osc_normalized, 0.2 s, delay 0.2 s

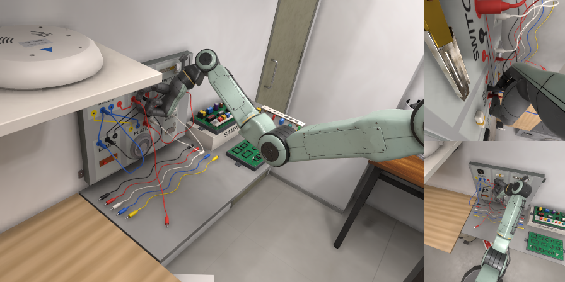R 635 538 288, -2 100 -5, -8 -6 -99, 0, tips 19 44 128, 24 67 132, 8 54 76, -13 52 67. Base. Camera -303 610 790, 78 -29 -55, -26 -96 13

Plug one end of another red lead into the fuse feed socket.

[0.000, -0.050, -0.001, 0.000, 0.000, 0.000, 1.00, -0.016, -0.116, 0.068, -0.032, 0.133, 0.079, -0.003, 0.000, 0.048, 0.000, -0.007, 0.042, 0.000, 0.000, 0.000]
